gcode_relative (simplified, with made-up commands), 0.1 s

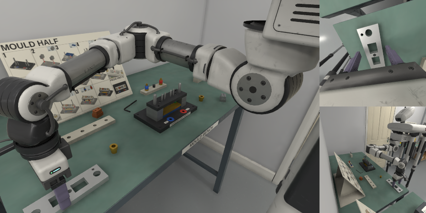R 477 366 42, -1 0 -100, 100 4 -1, 72. Base. Camera 138 403 418, 60 -62 -51, -70 -71 4

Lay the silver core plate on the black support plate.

G91 G1 X0.0 Y0.0 Z-4.5 A0.0 B0.0 C0.3 S71.7
